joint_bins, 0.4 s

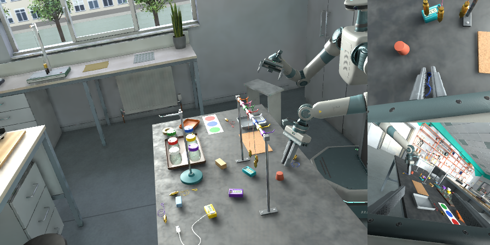R joints 29 24 -17 121 -92 59 -52, 566 -15 201, 25 97 -7, 90 -20 39, 128. L joints 92 86 -104 97 70 -60 46, 558 686 16, 37 20 -91, 47 -88 0, 13. Torso joints 613. Base. Camera 727 1930 932, 20 -86 -46, -98 -14 -15

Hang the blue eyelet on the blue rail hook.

128 128 128 128 128 128 128 255 128 128 128 128 129 128 127 16 128 128 128 128
